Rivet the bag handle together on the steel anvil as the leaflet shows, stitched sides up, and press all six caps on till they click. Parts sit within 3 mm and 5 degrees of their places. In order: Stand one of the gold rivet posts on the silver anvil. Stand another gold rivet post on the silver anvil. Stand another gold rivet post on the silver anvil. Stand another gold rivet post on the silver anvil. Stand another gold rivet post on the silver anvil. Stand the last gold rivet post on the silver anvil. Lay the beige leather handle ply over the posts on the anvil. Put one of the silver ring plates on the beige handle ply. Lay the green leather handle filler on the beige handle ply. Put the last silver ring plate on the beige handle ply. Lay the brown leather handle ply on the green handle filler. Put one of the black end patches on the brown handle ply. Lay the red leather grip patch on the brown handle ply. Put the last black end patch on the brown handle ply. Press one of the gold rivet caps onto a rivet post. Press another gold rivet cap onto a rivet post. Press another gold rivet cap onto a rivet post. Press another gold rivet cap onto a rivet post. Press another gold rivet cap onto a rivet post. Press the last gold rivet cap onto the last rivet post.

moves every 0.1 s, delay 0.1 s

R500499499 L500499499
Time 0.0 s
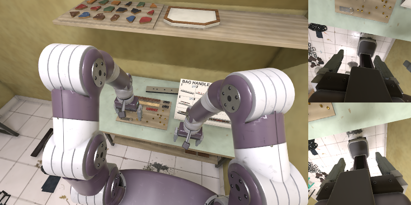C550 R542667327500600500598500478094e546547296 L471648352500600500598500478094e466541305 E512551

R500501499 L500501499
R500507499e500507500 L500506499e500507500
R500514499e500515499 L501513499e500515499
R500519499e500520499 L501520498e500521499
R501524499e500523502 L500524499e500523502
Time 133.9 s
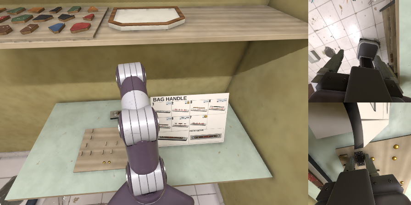C547 R480692367500600500507500400033e484568344 L379653231500600500544500590094e424546214 E436547

R501499499500500500497
hold
R500499499500500500497
R500499499
R500499499500500500497
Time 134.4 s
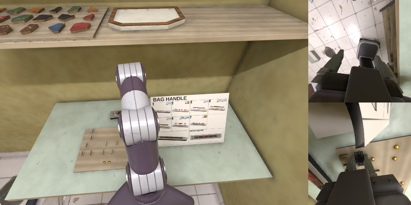C547 R480692367500600500508500400027e483568344 L379653231500600500544500590094e423546214 E436547

hold
R501499499500500500497
hold
R501499499500500500497
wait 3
R500489500
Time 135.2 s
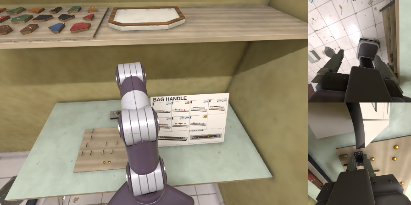C547 R480692367500600500508500400023e483568344 L379653231500600500544500590094e424546214 E436547

R498479503
R493473516
R488472530500499500500
R484480543500498500500
R483492550500498501500
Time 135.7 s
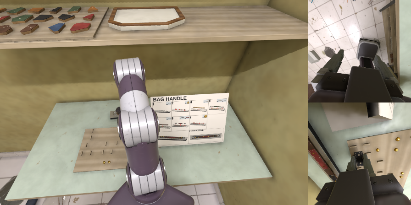C546 R475680380501600500509500400023e482564343 L379653231500600500544500590094e423546214 E436547

R485498554500498501500
R489499555501498500500
R496499555501498500500
R504499554501498501500
R518499548501498501500
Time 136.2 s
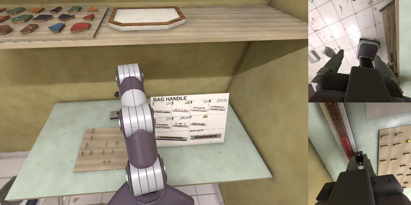C547 R472680406500600500512499401023e481575353 L379653231500600500544500590094e424546214 E436547

R533500539501498500500
R546503524502498500500
R553507510502498500500
R549510499501498500500
R541513493
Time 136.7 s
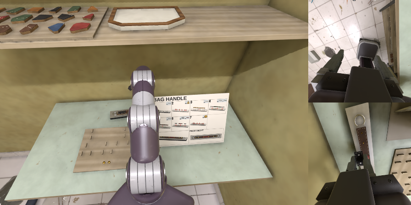C547 R492682420500600500516500401023e491587361 L379653231500600500544500590094e424546214 E436547

R529512493
R519508494501499499500
R509503496
hold
R501499499
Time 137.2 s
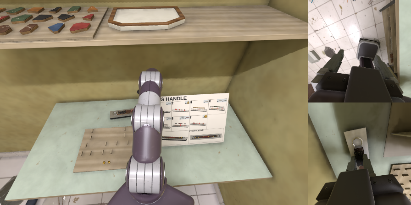C547 R502686417500600501517501402023e498588361 L379653231500600500544500590094e423546214 E436547

hold
hold
R500500498
R500502498
R501503499
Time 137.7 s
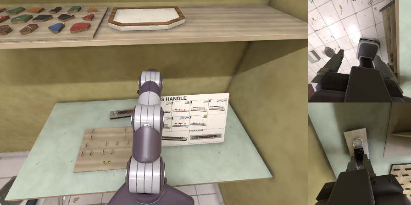C547 R503687417501600501517501402023e498588361 L379653231500600500544500590094e423546214 E436547

R501503499
R500503499
R500503499
hold
hold
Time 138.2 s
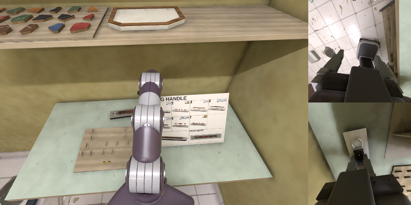C547 R503689417501600501517501402023e498590362 L379653231500600500544500590094e423546214 E436547

hold
R501500499500500500510
hold
hold
hold
R500496498
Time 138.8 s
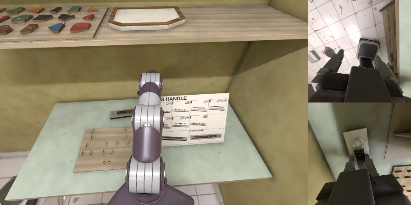C547 R503689418501600501517501402033e499590362 L379653231500600500544500590094e423546214 E436547

R499488498500499500500
R490480500500493500500
R476476500500483501500
R464479499500475501500
R458489497500471500500
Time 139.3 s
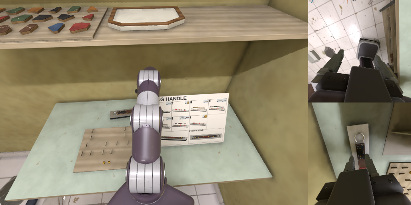C547 R496681418500600501533501406033e493584360 L379653231500600500544501590094e423546214 E436547

R457496494500469500489
R457499489500467500500
R460498481500468500500
R464498472500468501500
R472498465500469501500
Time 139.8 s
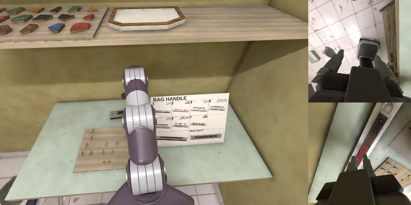C547 R475680413501600501576500436022e483581357 L379653231500600499544501590094e424546214 E436547

R481499459500468500500
R490499456500468500500
R497499454499469500500
R503499453499468500500
R508499454499468500500
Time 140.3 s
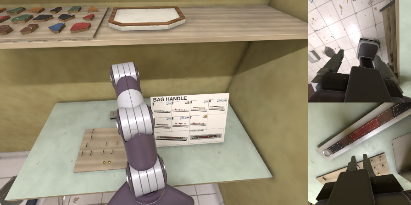C547 R466680393500600501599500489022e478570348 L379653231500600499544501590094e424546214 E436547

R511502455499469500500
R513508455499469500500
R514512458499471500500
R514513465500474500500
R512511473500480500500
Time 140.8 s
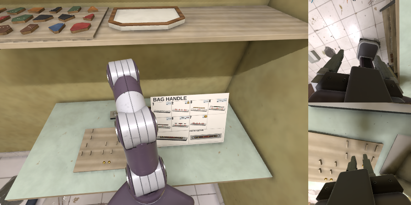C546 R470683370500600501589500545022e479563340 L379653231500600500544500590094e424546214 E436547

R508508481500487500500
R505504489500492500500
R502501495
hold
hold
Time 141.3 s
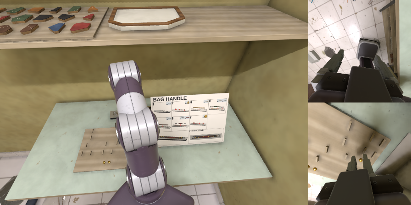C547 R474687361500600501576500565022e480564339 L379653231500600500544500590094e424546214 E436547

hold
R505500494
R510502489
R510505489
R508509492e501505508 Le500501500
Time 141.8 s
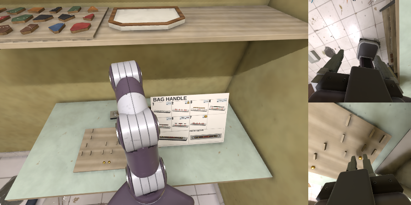C547 R476688359500600501576500565022e481564338 L379653231500600500544500590094e424546214 E436547

R504511495
R502510498
R500507499
R500504500
hold
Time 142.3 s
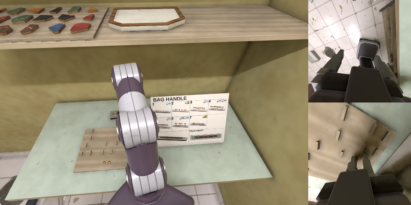C547 R477693357500600501576500564022e481567342 L379653231500600500544500590094e424546214 E436547

R501500499
R501500498500500500478
hold
hold
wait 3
R500490500
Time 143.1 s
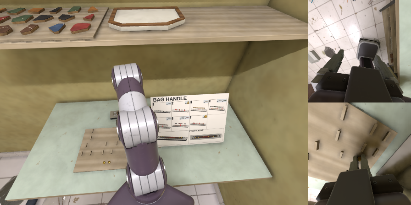C547 R478694357500600501576500564012e481568342 L379653231500600500544500590094e424546214 E436547

R499480502500501500500
R493472510500503500500
R487468519500506500500
R479475531499509500500
R474486540499512500500
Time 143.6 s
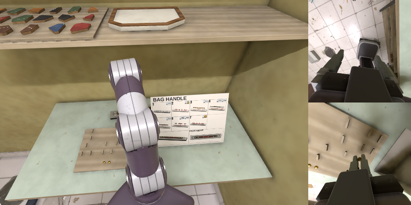C546 R475683362500600501579500561012e481561338 L379653231500600500544500590094e424546214 E436547

R471495545500513500500
R470499546501513501500
R470500545501513501500
R471499544501513501500
R471500544501513501500
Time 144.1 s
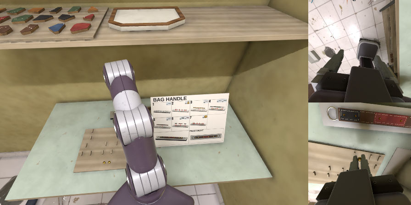C547 R460680385500600499591500541012e474567345 L379653231500600500544500590094e424546214 E436547

R472503543501512501500
R476508537501510501500
R480511531502509501500
R486509522502506501500
R491506513501504500500
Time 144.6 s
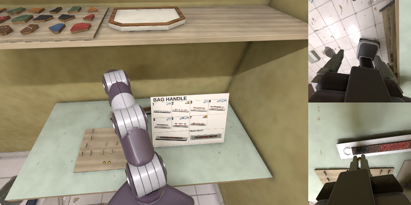C547 R446684407500600500598500520012e467587355 L379653231500600500544500590094e424546214 E436547

R496503506
hold
hold
hold
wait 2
R501499497
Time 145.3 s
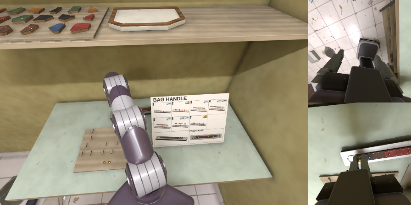C547 R445685410500600500598500518012e466589356 L379653231500600500544500590094e424546214 E436547

R502500494
R502500493
R501501494
R501502497
R501504498
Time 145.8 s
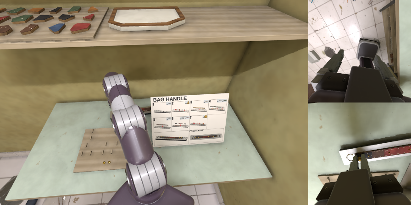C547 R445686408500600500598500518012e466588355 L379653231500600500544500590094e424546214 E436547

R500505499
R500504499
R500503499
R501503499
R501503498
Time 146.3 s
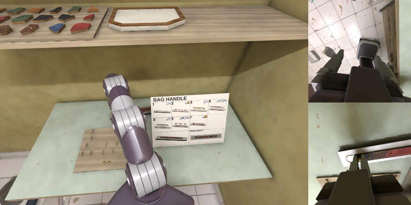C547 R445688408500600500598500518012e466590356 L379653231500600500544500590094e424546214 E436547

R501503498
R501504499
hold
R501504499
hold
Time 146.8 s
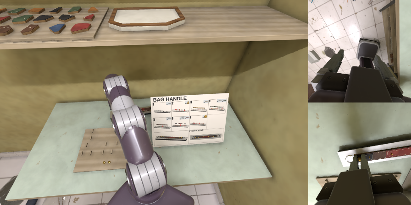C546 R445689408500600500598500518012e466590357 L379653231500600500544500590094e424546214 E436547

hold
hold
R501503499
R501502499500500500514
R501501499500500500506
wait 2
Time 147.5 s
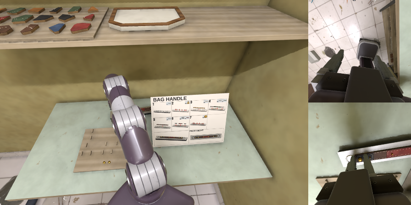C547 R445689408500600500598500518024e466590356 L379653231500600500544500590094e424546214 E436547

R500499498
R500493497
R502485493500501501500
R506478479500502501500
R510475463500504500500
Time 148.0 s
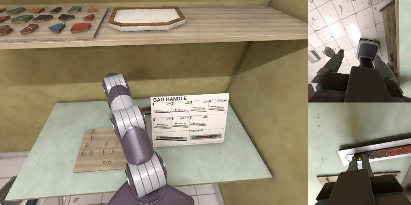C547 R445686407500600500598500517018e466587355 L379653231500600499544501590094e424546213 E436547

R513483452500505499500
R516493447500505499504
R518498445499505500500
R520499445499505500500
R522499446499505499500
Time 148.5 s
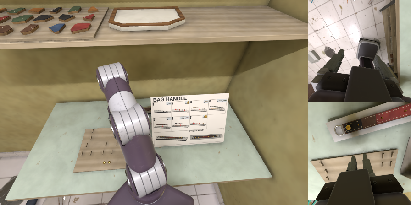C547 R453680380499600501600501508022e470565340 L379653231500600500544501590094e424546214 E436547

R525499447499505499500
R528499449499506500500
R532500452499506500500
R538504458499505499500
R542508466499505499500
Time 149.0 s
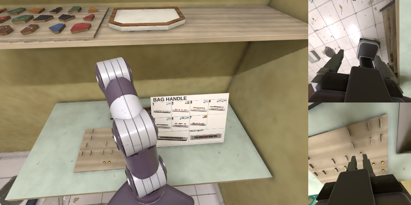C546 R465680356499600501600501499022e475558332 L379653231500600500544500590094e424546214 E436547

R542513478499505500500
R539515489499504500500
R529512497500503499500e519509508
R519508501e514508501 Le499499500
R510504500e508505499
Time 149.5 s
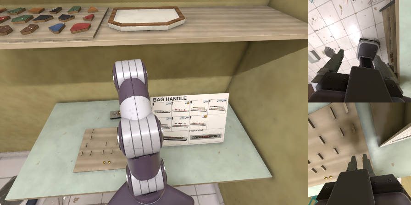C547 R484686346500600501600500492022e486559333 L379653231500600500544500590094e424546214 E436547

R504500500e503501499
Re501500499
hold
R500499498
R499500492
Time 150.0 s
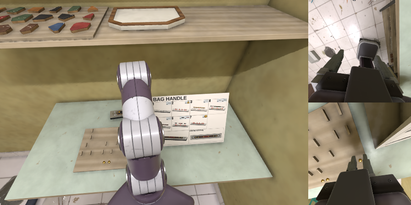C546 R487687346500600501600500491022e488561333 L379652231500600500544500590094e423545214 E436547

R498502486e498500495
R498505486e498505496 Le501500500
R499508489e499508497 Le500499500
R500510494e499510499 Le499498500
R500510497e500510500 Le499498500
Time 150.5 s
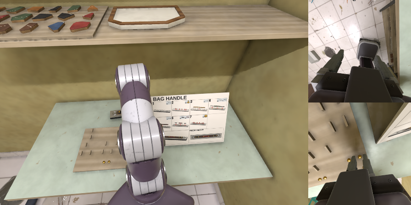C546 R486688341500600501600500492022e487562331 L379652231500600500544500590094e424545214 E436547

R500507499500500500500e500508500 Le499498500
R500504500e500505501
R500502499e500503500 Le500499500
Re501501501
hold
